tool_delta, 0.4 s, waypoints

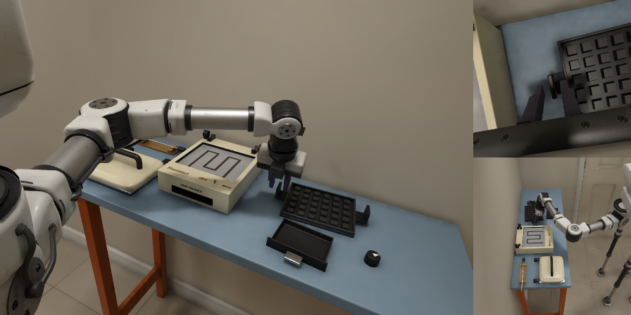R 148 424 642, 12 94 31, 93 0 -36, 27. Base. Camera 471, 4 48 88, 100 -8 0

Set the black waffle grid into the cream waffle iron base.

R500500516500500500500 B500500500
